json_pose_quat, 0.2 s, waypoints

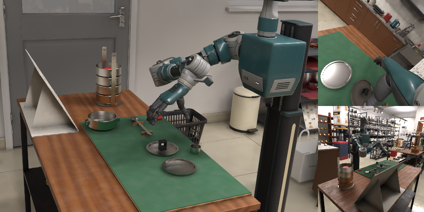R 465 39 155, 3 0 -100, 100 8 3, 96, tips 15 -27 114, 21 121 115, 4 121 116, -12 122 112, -28 117 92. Base. Camera 1129 1317 737, -41 -85 -34, -91 41 5
{"arm": {"position": [0.465, 0.039, 0.155], "rotation": [0.010, 0.677, 0.736, 0.010], "gripper": 0.096, "thumb": [0.015, -0.027, 0.114], "index": [0.021, 0.121, 0.115], "middle": [0.004, 0.121, 0.116], "ring": [-0.012, 0.122, 0.112], "little": [-0.028, 0.117, 0.092]}, "base": [0.000, 0.000, 0.000]}

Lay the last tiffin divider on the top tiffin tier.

{"arm": {"position": [0.464, 0.093, 0.138], "rotation": [0.010, 0.684, 0.730, 0.013], "ring": [-0.013, 0.122, 0.112], "little": [-0.029, 0.118, 0.092]}, "base": [0.000, 0.001, 0.000]}
